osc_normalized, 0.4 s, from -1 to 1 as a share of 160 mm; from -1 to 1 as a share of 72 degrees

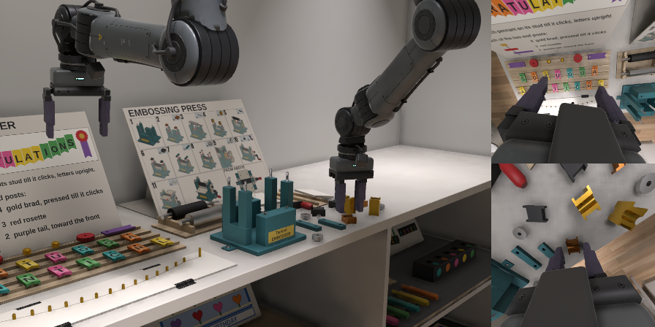R 129 -317 40, 0 0 -100, -50 -87 0, 39. L 400 246 253, 10 0 -99, -29 -96 -3, 94. Base. Camera -635 790 413, 70 -69 -20, -70 -71 1

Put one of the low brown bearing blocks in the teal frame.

[0.000, 0.000, -0.097, 0.000, 0.000, 0.000, 0.17, 0.000, 0.000, 0.000, 0.000, 0.000, 0.000, -1.00, 0.000, 0.000, 0.000]
